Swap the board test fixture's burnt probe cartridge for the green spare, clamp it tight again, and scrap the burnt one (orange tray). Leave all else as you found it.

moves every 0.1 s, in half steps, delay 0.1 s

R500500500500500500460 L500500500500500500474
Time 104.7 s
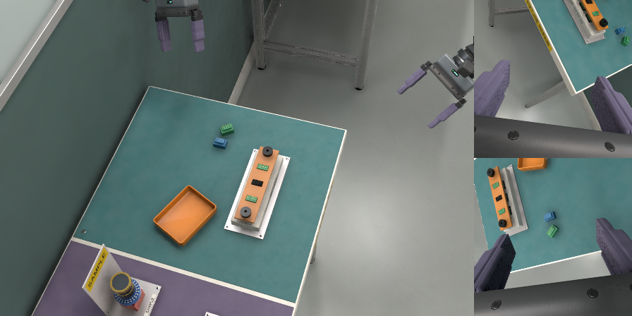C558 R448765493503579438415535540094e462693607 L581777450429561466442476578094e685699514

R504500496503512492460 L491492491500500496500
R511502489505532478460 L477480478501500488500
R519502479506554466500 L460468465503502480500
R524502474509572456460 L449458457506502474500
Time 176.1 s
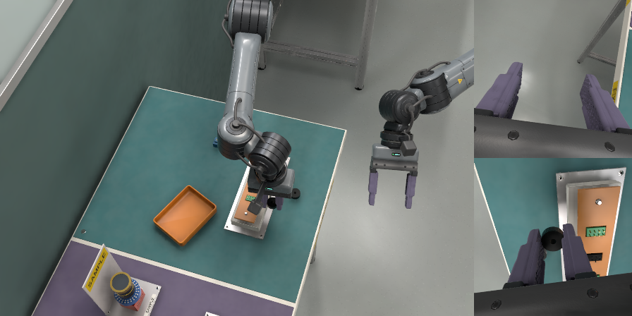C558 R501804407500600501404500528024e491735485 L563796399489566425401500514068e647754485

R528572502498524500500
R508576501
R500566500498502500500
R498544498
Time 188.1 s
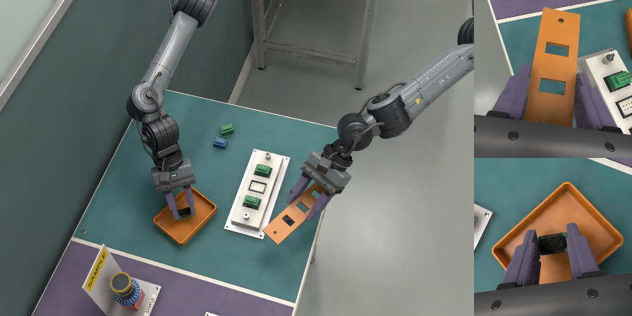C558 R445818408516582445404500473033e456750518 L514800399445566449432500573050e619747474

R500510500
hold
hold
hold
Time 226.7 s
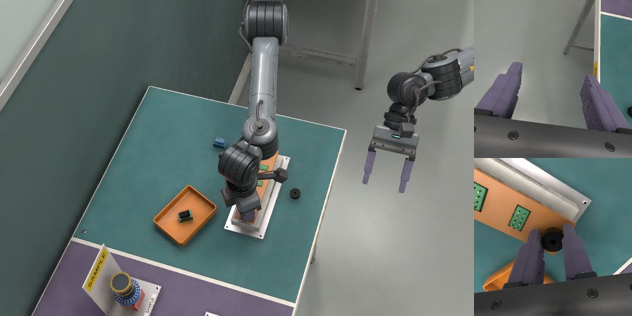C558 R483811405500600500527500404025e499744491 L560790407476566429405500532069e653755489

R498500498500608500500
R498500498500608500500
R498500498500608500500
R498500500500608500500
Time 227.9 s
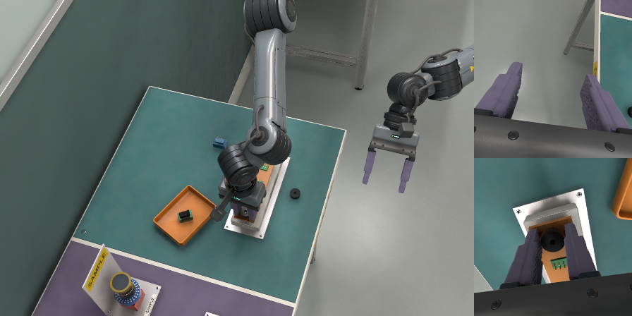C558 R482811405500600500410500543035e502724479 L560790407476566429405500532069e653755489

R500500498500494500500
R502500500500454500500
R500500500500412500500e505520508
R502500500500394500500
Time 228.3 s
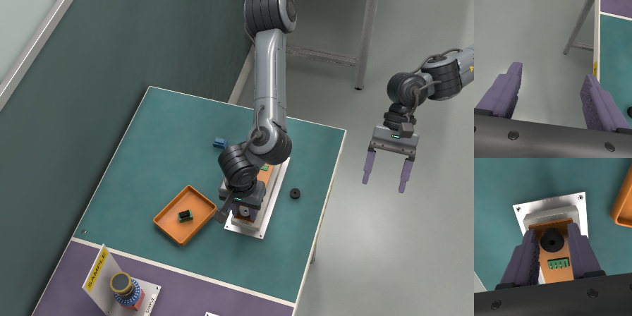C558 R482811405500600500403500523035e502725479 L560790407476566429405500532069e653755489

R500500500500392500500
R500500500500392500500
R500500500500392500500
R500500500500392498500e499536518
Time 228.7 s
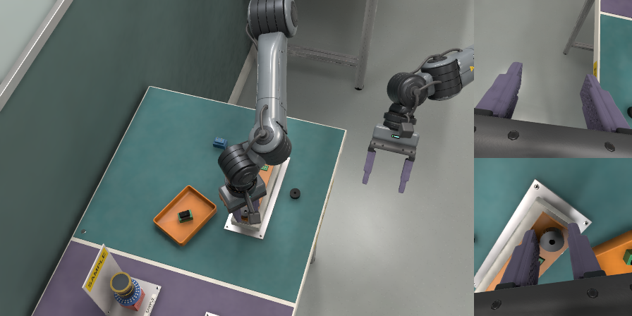C558 R483811405500600500418500443035e503730482 L560790407476566429405500532069e653755489

R500502500500392500500
R498502502500392500500
R500500500500392500500
R500500500500392500500
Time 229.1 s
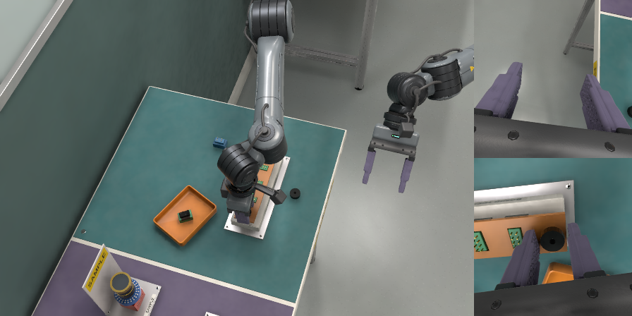C558 R482811405500600500486500401035e502738486 L560790407476566429405500532069e653756489

R500500500500392500500
R500500500500392498500
R500500500500392498500
R498500500500392500500
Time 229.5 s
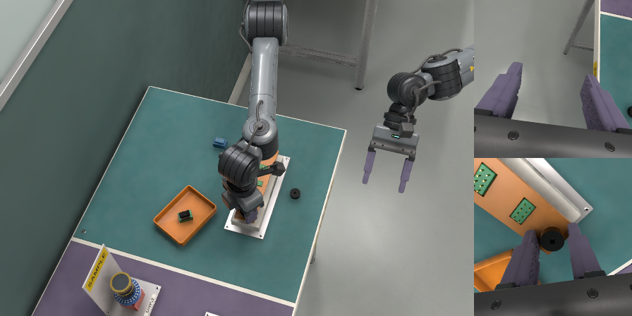C558 R483811405500600500565500424035e499744491 L560790407476566429405500532069e653756489

R500502500498394500500
R500500500500394498500
R500500500500392500500
R500498498498392500500
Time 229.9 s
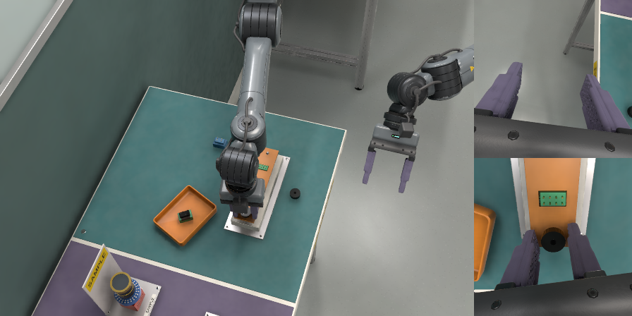C558 R483811405500600501600500496035e496748494 L560790407476566429405500532069e653756489

R500502500500394498500
R500502500500394498500
R500498498500392500500
R500498500500392500500
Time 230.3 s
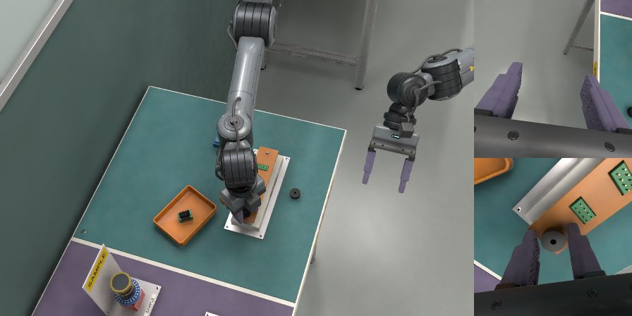C558 R483811405500600500570500571035e493748494 L560790407476566429405500532069e653756489

R500500500500392500500
R500500500500392498500
R500500500500394498500
R500500500500394500500
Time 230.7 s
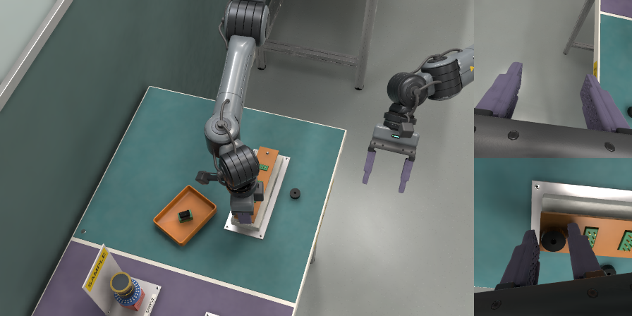C558 R483811405500600500494500600035e488743491 L560790407476566429405500532069e653756489

R500500500500392500500
R498500500500392498500
R500498500500392498500
R500498500500392500500
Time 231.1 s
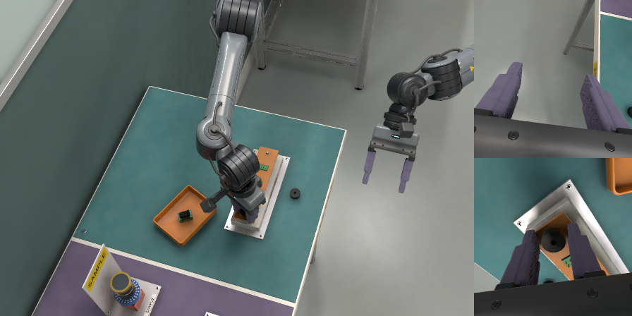C558 R483811405500600500422500563035e484734486 L560790407476566429405500532069e653756489

R500500500500400500479
R500500500500432500500
R500500500500466500500
R500500500500488500500
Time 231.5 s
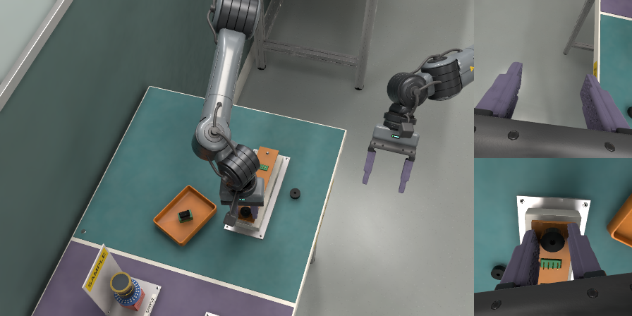C558 R482811405500600500400500505031e483728483 L560790407476566429405500532069e653756489

hold
R500500500500500500500
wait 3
R500500500500542500500
R500500500500586500500e499526514
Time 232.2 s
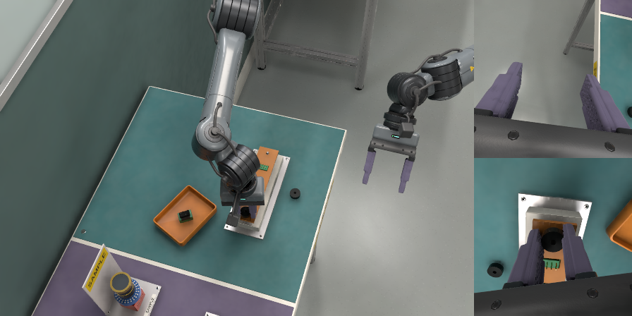C558 R483811405500600500400500502025e483728483 L560790407476566429405500532069e653756489

R500500500500600500500
R500500500500600500500
R500500500500600500500
R500500500500600500500e513538521
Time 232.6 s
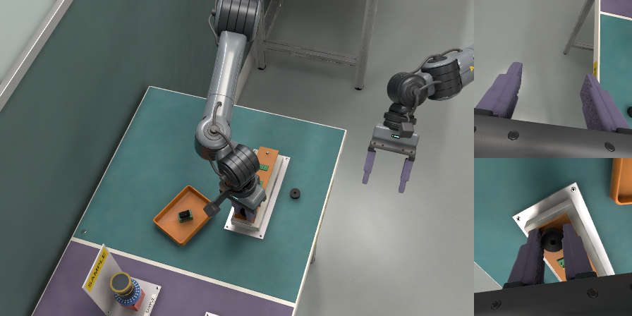C558 R483811405500600500425500567025e484733486 L560790407476566429405500532069e653756489

R500500500500600500500
R500500500500600500500
R500500498500600500500
R500500498500602500500
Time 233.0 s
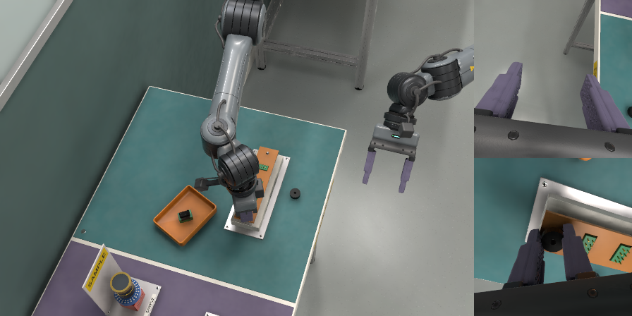C558 R483811405500600500493500600025e487741490 L560790407476566429405500532069e653755489

R500500498500600500500
R500500498500600500500
R500500498500600500500
R500500498500600500500
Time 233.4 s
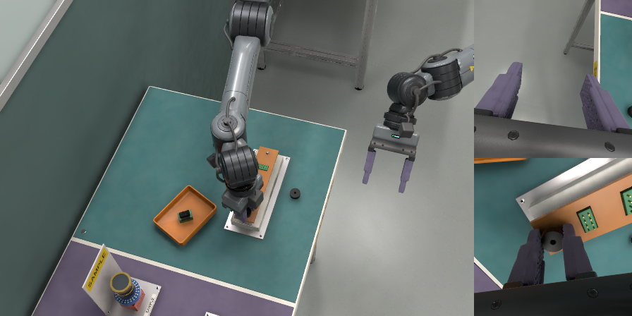C558 R483811405500600500565500576025e491746493 L560790407476566429405500532069e653755489

R500500498500600500500
R500500498500600498500
R500500498500600498500
R500500498500600500500
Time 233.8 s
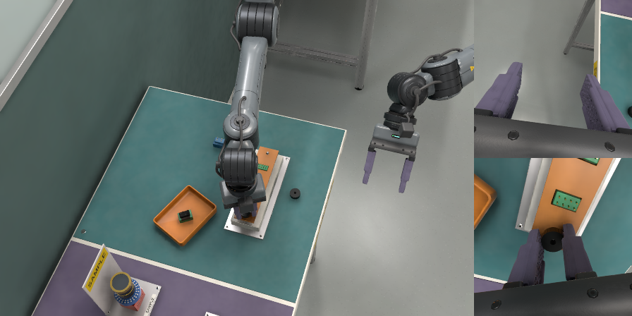C558 R483811405500600500600500510025e494748494 L560790407476566429405500532069e653755489

R498500498500600500500
R498500498500600500500
R498500498500600500500
R498500498500600500500
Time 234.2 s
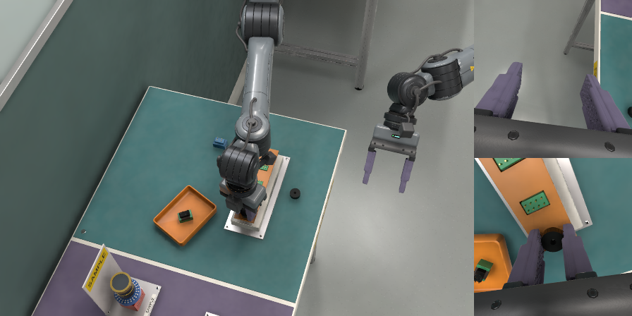C558 R483811405500600500578500437025e497747493 L560790407476566429405500532069e653755489

R498500498500600500500
R498500498500598500500
R498500498500590500500
R498500498500582500500
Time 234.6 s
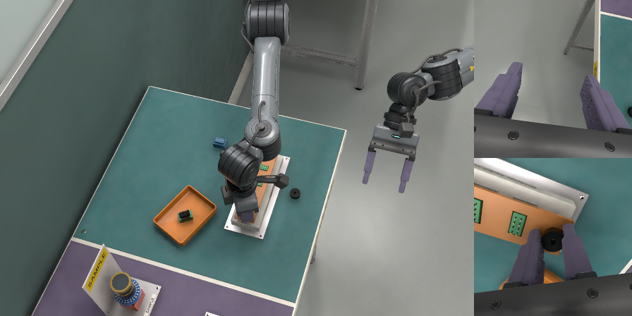C558 R483811405500600500513500401025e501742489 L560790407476566429405500532069e653755489

R498500498500578500500
R498500500500578500500
R498500500500578500500
R498500500500578500500
